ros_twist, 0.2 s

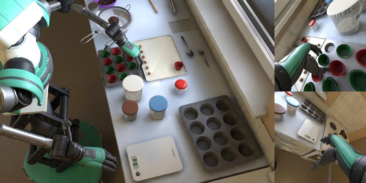R 298 -435 193, 0 0 -100, 100 0 0, 96, tips 15 -12 123, 21 106 124, 4 106 125, -13 107 122, -28 104 102. L 477 170 38, 0 0 -100, -87 49 0, 55, tips 15 -11 125, 24 -82 126, 6 -82 125, -10 -41 66, -22 -39 59. Base. Camera 421 -931 1338, 4 58 -82, 99 -10 -2

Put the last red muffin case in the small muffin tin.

right_twist: {linear: {x: 0.000, y: 0.000, z: 0.000}, angular: {x: 0.00, y: 0.00, z: 0.00}}
right_gripper: {position: 0.096}
right_thumb: {thumb_x: 0.000, thumb_y: 0.000, thumb_z: 0.000}
right_index: {index_x: 0.000, index_y: 0.000, index_z: 0.000}
right_middle: {middle_x: 0.000, middle_y: 0.000, middle_z: 0.000}
right_ring: {ring_x: 0.000, ring_y: 0.000, ring_z: 0.000}
right_little: {little_x: 0.000, little_y: 0.000, little_z: 0.000}
left_twist: {linear: {x: 0.028, y: -0.005, z: 0.088}, angular: {x: 0.00, y: 0.00, z: 0.00}}
left_gripper: {position: 0.057}
left_thumb: {thumb_x: 0.000, thumb_y: 0.006, thumb_z: 0.000}
left_index: {index_x: 0.000, index_y: -0.009, index_z: 0.000}
left_middle: {middle_x: 0.000, middle_y: -0.009, middle_z: 0.000}
left_ring: {ring_x: 0.000, ring_y: 0.000, ring_z: 0.000}
left_little: {little_x: 0.000, little_y: 0.000, little_z: 0.000}
cmd_vel: {linear: {x: 0.000, y: 0.000}, angular: {z: 0.00}}
